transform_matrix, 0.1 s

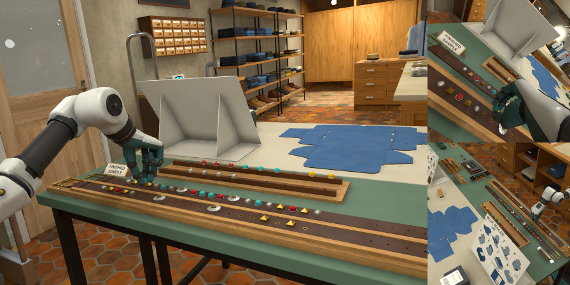R 418 -304 64, 0 0 -100, 100 6 0, 7, tips 14 34 124, 24 58 125, 6 56 126, -10 42 59, -21 41 54. Base. Camera -109 -860 343, 81 53 -27, 52 -85 -10
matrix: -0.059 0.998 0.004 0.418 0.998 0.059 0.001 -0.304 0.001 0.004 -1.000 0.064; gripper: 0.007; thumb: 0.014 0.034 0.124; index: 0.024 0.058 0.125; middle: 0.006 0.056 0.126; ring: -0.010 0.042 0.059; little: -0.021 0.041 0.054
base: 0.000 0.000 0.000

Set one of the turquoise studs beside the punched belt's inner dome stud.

matrix: -0.059 0.998 0.003 0.417 0.998 0.059 0.000 -0.304 0.000 0.003 -1.000 0.064; gripper: 0.000; thumb: 0.014 0.041 0.123; index: 0.023 0.054 0.124; middle: 0.006 0.052 0.124
